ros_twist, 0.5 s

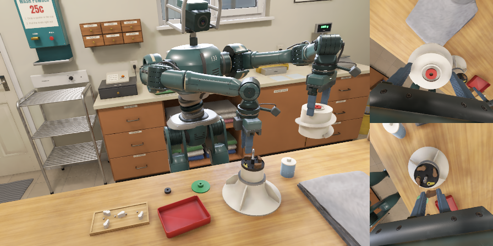R 537 -13 1065, -1 -1 -100, 98 -18 -1, 26. L 561 246 1170, 0 1 -100, 37 -93 -1, 93. Base. Camera 1155 -410 1508, -87 26 -43, 32 95 -7

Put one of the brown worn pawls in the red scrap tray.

right_twist: {linear: {x: 0.024, y: -0.185, z: 0.015}, angular: {x: 0.00, y: 0.00, z: -0.26}}
right_gripper: {position: 0.024}
left_twist: {linear: {x: 0.000, y: 0.000, z: 0.000}, angular: {x: 0.00, y: 0.00, z: 0.00}}
left_gripper: {position: 0.085}
cmd_vel: {linear: {x: 0.000, y: 0.000}, angular: {z: 0.000}}
